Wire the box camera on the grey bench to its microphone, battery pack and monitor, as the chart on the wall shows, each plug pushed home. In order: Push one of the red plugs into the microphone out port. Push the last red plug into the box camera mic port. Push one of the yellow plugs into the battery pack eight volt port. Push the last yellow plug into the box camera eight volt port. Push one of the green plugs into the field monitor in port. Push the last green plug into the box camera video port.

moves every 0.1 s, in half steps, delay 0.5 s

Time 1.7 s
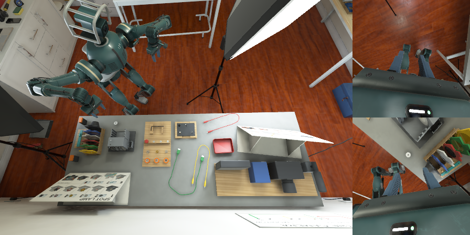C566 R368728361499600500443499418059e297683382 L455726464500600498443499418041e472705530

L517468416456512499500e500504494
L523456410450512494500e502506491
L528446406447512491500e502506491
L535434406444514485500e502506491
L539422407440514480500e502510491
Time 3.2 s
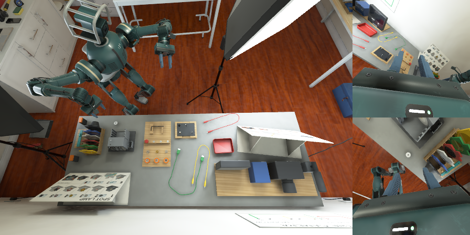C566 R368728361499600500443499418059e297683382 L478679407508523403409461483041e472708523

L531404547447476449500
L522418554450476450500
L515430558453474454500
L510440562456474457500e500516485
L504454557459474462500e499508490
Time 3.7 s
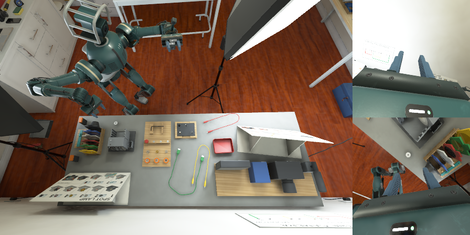C566 R368728361499600500443499418059e297683382 L491647409514463408401499486041e472710520

L498464555463476465500e499506490
L494474550468478470500
L495482545473480473500
L494486542475484478500
L493490533478486482500
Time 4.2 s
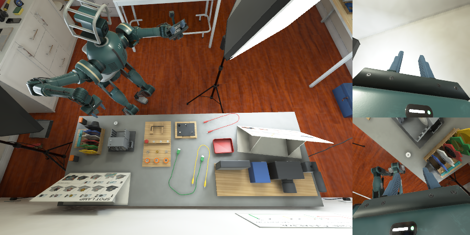C566 R368728360499600500443499418059e297683382 L495627424507423436414528457041e472712517

L493494525483488486500
L495498518488492489500
L497500511494496493500
L499500504497498497500
L499498502
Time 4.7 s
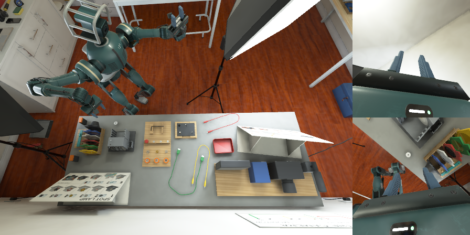C566 R368728361499600500443499418059e297683382 L494621437495409460432533435041e472714515

hold
hold
hold
hold
L499500498e499516484
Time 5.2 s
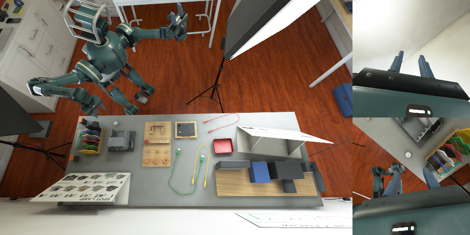C566 R368728361499600500443499418059e297683382 L493621440490406467438532428041e472715514

Le498530471
Le496532472
L500502500e494530473
L500502500e493526471
Le491524471
Le490524472
L499502498e489522470
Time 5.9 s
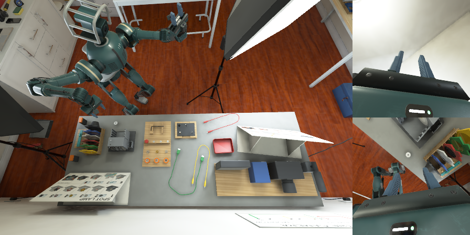C566 R368728360499600500443499418059e297683382 L493620440490406467438532428041e471718511

Re500498500 Le487518470
Re500496500 Le487516470
L499500498e486514473
L499502498502500499500e485514471
Le486512475
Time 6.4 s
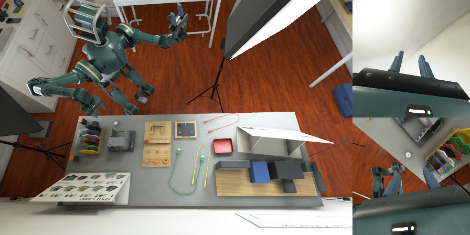C566 R368728361499600500443499418059e297683382 L493620440490406467438532428041e470725504

hold
hold
hold
B502501499
B511506494
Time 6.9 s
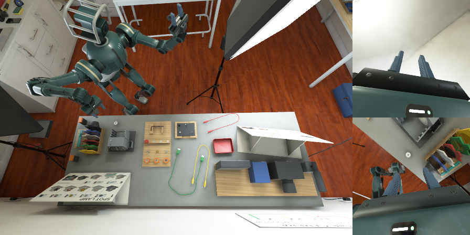C566 R368728360499600500443499418059e297682382 L493621440490406467439532428041e466729496

R500500500 B526512488
B539518482
B547522478
B548522477
B544520479
B534516483
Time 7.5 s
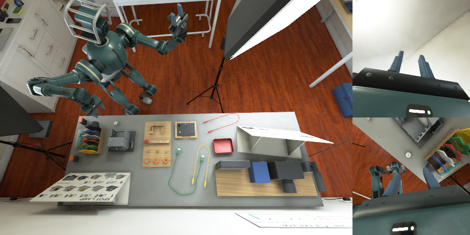C566 R368728360499600500442499418059e298683383 L493620439489406467438533428041e467730493

B520510489
B507504495
B501501494
B503503487
B508506477
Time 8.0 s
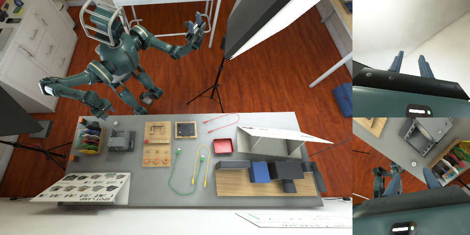C566 R384728355499600500436499423059e315683382 L516621423487406467433532433041e492730480

B512509468
B515511460
B517513453
B520515446
B522517440
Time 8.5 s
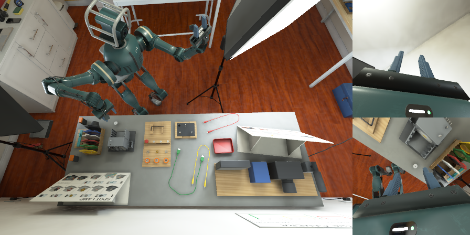C566 R385728353499600500433499425059e318683384 L519620417486406468430533436041e499730474

B524518434
B526518429
B528519425
L499500498 B529520422
B530521420
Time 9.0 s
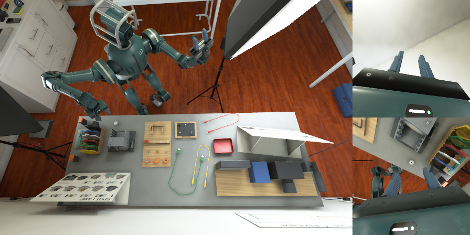C566 R375728354499600500423499437059e313683395 L517620396481406471421532448041e506730455

B530522418
B530522417
B530521418
B530521420
B529520422
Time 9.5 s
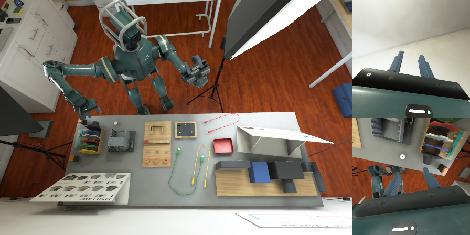C566 R358728359499600500408499460059e309683415 L506621361474406477410532471041e511730422

B528519425
B526519428
B524518433
B522516439
B520514446
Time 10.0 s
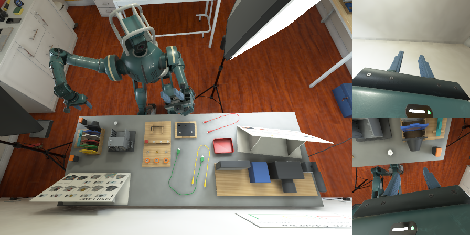C566 R341728371499600501401499490059e312683439 L483620327468406486405532500041e506730383

B517513452
B514511460
B512509468
B509507476
B506505484
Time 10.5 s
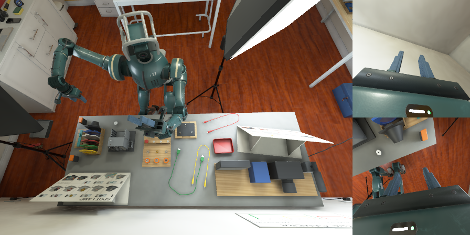C566 R330728384499600501401499516059e319683457 L455620305466406495409532524041e492730353

B502502492
hold
hold
hold
hold
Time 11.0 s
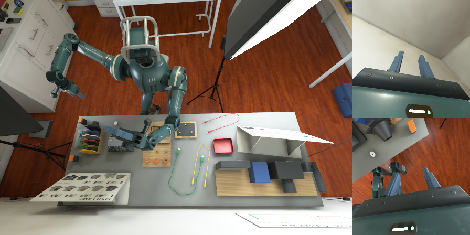C566 R325728392499600501405499530059e325683466 L438621296465406500413532537041e482730339

hold
L523504501498502509500
L553510503497504520500
L580518503498506530500
L600522506499508538500
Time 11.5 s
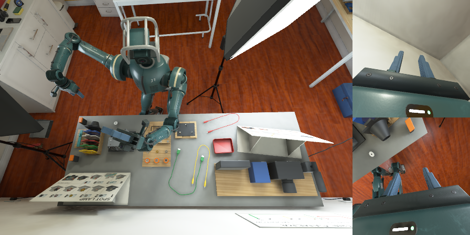C566 R325728393499600501405499531059e326683467 L437620296465406500414532538041e481730337

L609524507496510543500
L612526506496510543500
L612526504496508543500
L612528506496508543500
L612528506497510545500
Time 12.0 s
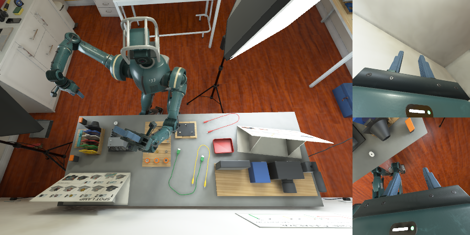C566 R325728393499600501405499531059e326683467 L450623297481402502411519541041e479735338

L612530504497510545500
L612530506496510543500
L612530506496510543500
L609534507496508543500
L607538508494506543500
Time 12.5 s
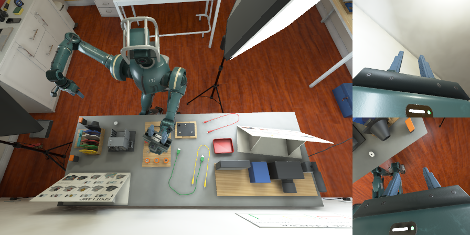C566 R325728393499600501405499531059e326683467 L480630298520402506414485549041e473743341

L605544509493506546500
L601550510493504546500
L598558513490502545500
L594564516488500543500
L589570517488500543500
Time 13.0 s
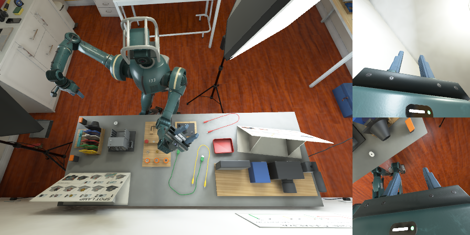C566 R325728393499600501405499531059e326683467 L510639300557418506431456557041e467743344

L585574521488498545500
L579578520486494544500
L573582522486492544500e499468498
L571586523485492542500e501468498
L568588524485492542500e507470496
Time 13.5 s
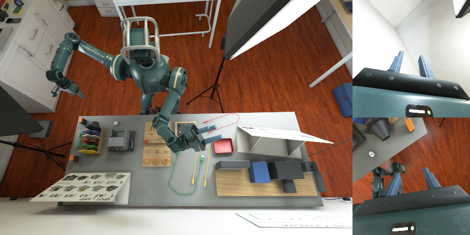C566 R325728393499600501405499531059e326683467 L537655303585448510454438564041e463737344

L568588524485492542500e518470490
L568588524485490542500
L565588522485490542500
L563588521484492544500
L563588521484492544500
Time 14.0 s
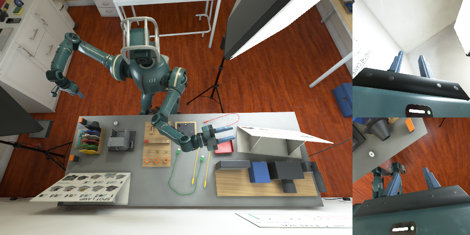C566 R325728393499600501405499531059e326683467 L558677309597487520477433571041e462729344

L563586521485490542500
L560584520487492539500
L553576518488492537500
L539556513490494528500
L526536509492498517500
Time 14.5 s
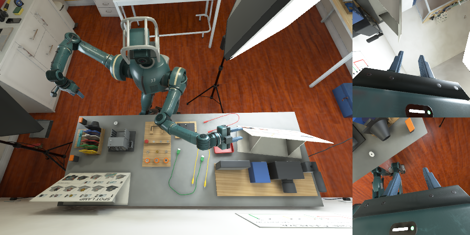C566 R325728393499600501405499531059e326683467 L575701315592529527497439579041e469721341

L512518505497498509500
hold
hold
hold
hold
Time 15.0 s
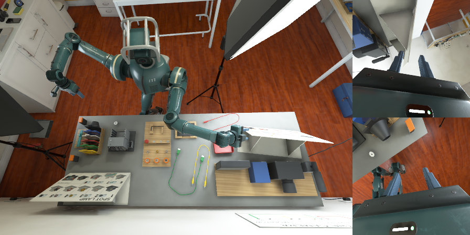C566 R325728393499600501405499531059e326683467 L589721320576559528509449585041e483712338

L513514502499502498497
L529532506499502498490
L538540509500500500495
L539538513
L534530511500502500497
L526524509
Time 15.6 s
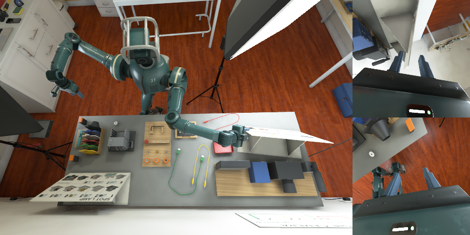C566 R325728393499600501405499531059e326683467 L590722320574561527510450586041e485711338

L514512504
hold
L500500500
hold
hold
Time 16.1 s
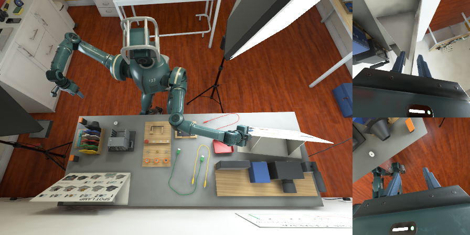C566 R325728393499600501405499531059e326683467 L600732323575561527510450586030e490715337

hold
L500500500500500500470
hold
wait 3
L499502498
hold
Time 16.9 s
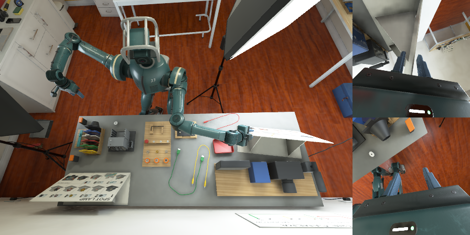C566 R325728393499600501405499531059e326683467 L601733323575561527510450586030e491716337

hold
L515502514500498500500
L533500534501496502500
L551500554502492501500
L559498564502488501500
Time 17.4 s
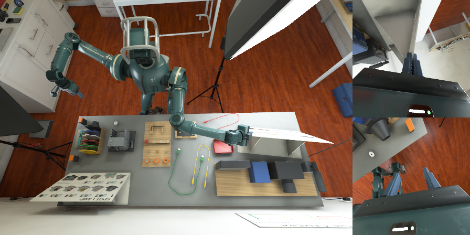C566 R325728393499600501405499531059e326683467 L601732323575561527510450586003e491715337

L564498567501488502500
L565498564501488502500
L564498560502490501500
L562498553502492499500
L548498542
L531498528502496499500
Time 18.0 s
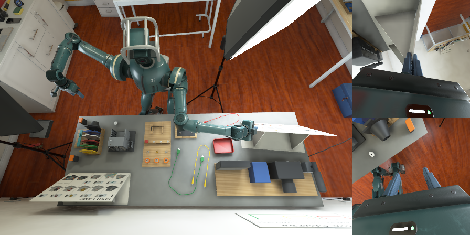C566 R325728393499600501405499531059e326683467 L610733333574561529507450587003e498714337

L514498512
hold
hold
L500498500502500499521
hold
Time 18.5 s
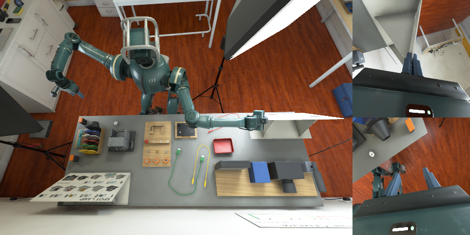C566 R325728393499600501405499531059e326683467 L626732348571561535500450587003e514712339

hold
hold
hold
hold
hold
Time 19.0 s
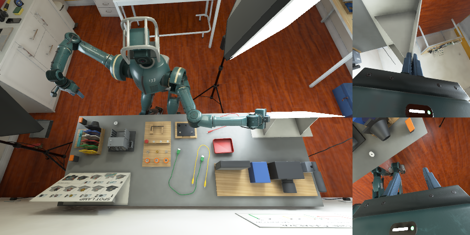C566 R325728393499600501405499531059e326683467 L628732350571561536499450587008e516712340

hold
L483486492500500500503
L464472484501500502506
L442470480499498504500
L428482482497496509500
L423504487493490519500e454472501
L424526496489484526500e468474503
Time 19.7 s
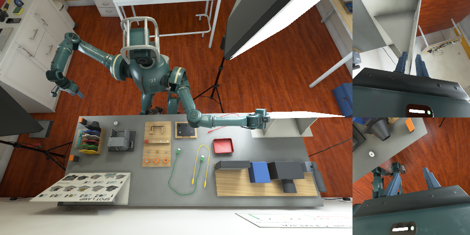C566 R325728393499600501405499531059e326683467 L628732349571561536499450586024e516712339

L425538501486482529500
L430538502484482530500
L429536500484482530500
L431536500484482530500
L432536497484484530500
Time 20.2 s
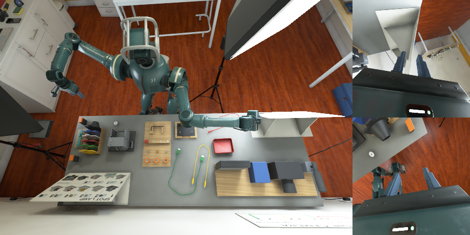C566 R325728393499600501405499531059e326683467 L611729345562569537500453588030e505707338

L433534499484484530500
L433534499483482528500
L435534498483482528504
L434536497483484528500
L434536497481484528500
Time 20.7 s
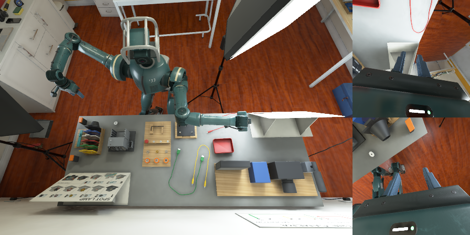C566 R325728393499600501405499531059e326683467 L591739345535588533496467594030e499702340

L434536495481482528500
L436536496481482527500
L436538496481484527500
L438540495481484527505
L440546495480484525500
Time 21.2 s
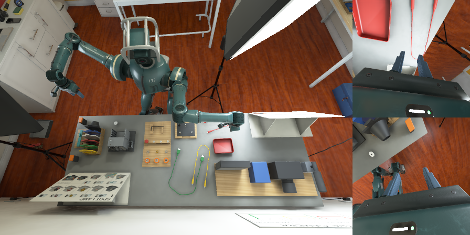C566 R325728393499600501405499531059e326683467 L573748344507598521488480597034e495697341

L446550495482484522500
L462544497486488517497
L477532499492494509500e505496503
L489518499497498503500
hold
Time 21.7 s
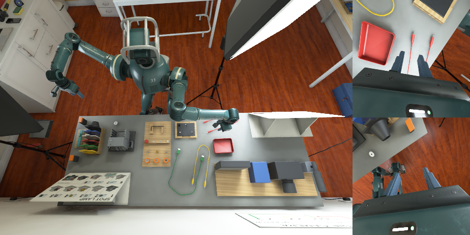C566 R325728393499600501405499531059e326683467 L556759343480598502476494597039e492693343

hold
hold
hold
L500500500
hold
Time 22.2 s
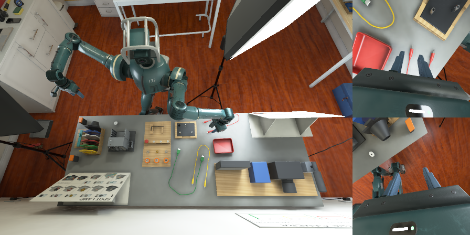C566 R325728393499600501405499531059e326683467 L548768342471595491469499595036e492692344

hold
L498516501
L499534502498498501500
L499548504
L497552505
L497548503
L498540501
L500528500
L502516499
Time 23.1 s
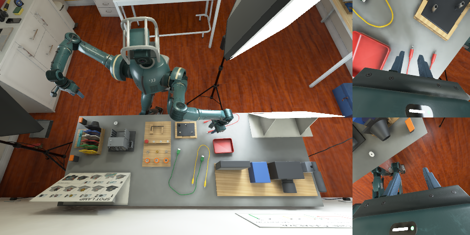C566 R325728393499600501405499531059e326683467 L548772342471595490468500595036e493693343

L502508499
hold
hold
L502502499500500500491
L502498501500500500464
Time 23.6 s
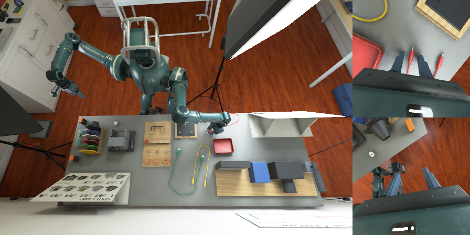C566 R325728393499600501405499531059e326683467 L547783343470595490468500595036e496699341

hold
hold
hold
hold
hold
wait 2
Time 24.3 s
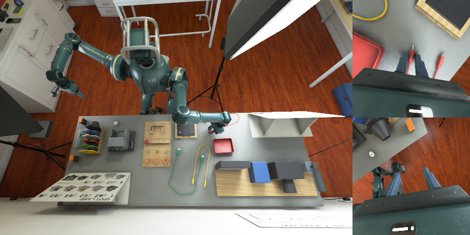C566 R325728393499600501405499531059e326683467 L548783343470595490468500595017e496699341

L498482488498494499500
L498464473496486499500
L499452461493478498500
L500450452493472496500
L501452446493468496500
L500458444493468496500
L500462444490468495500
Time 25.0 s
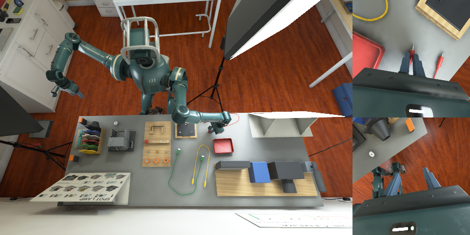C566 R325728393499600501405499531059e326683467 L548781342471595489466501594011e495698341

L499464442489468493500
L499466440491468492500
L501468439494468493500
L501472439494468493500
L498474438493468492500
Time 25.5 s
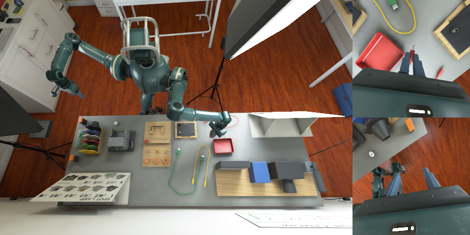C566 R325728393499600501405499531059e326683467 L548769329479595476444508582011e488693344

L498474436493470492500
L498474438496472493500
L500480452496480495500
L499488467498490499500
L499494482
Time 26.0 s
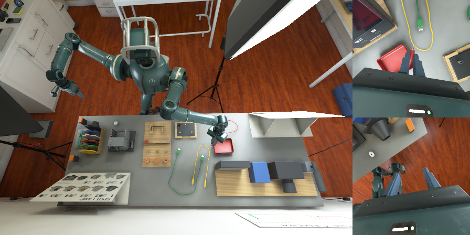C566 R325728393499600501405499531059e326683467 L548760313494594465422517561011e479693345

L500498494
L500500500499500498500
hold
hold
hold
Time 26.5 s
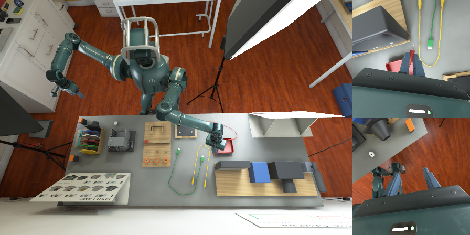C566 R325728393499600501405499531059e326683467 L548754299507592462413524543011e473697345

B500502502
B502507505
L502500499 B504514510
B506520514
B508526518
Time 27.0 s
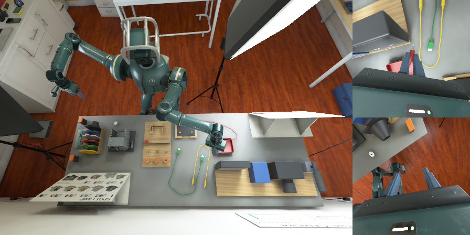C566 R325728393499600501405499531059e326683467 L548754298507592462413524542011e473697345

B509530521
B509533523
B509534524
B509534524
B509532523
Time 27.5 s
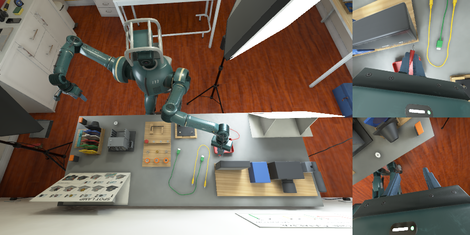C566 R332728385499600501404499528059e330683461 L558754298509592462411524539011e480697343

B508529520
B507524517
B505518513
B504512509
hold
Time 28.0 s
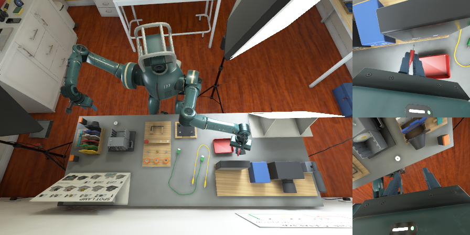C566 R354728366499600501402499520059e344683441 L587754298512592463408524531011e504697337

B501504502
B501508502
B502516505
B503523507
B504528508
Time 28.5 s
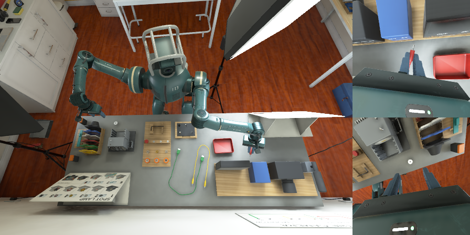C566 R367728355499600501401499514059e355683428 L603754300514592464407524526011e521697333

B504531509
B505533510
B505534510
B505533510
B504530509
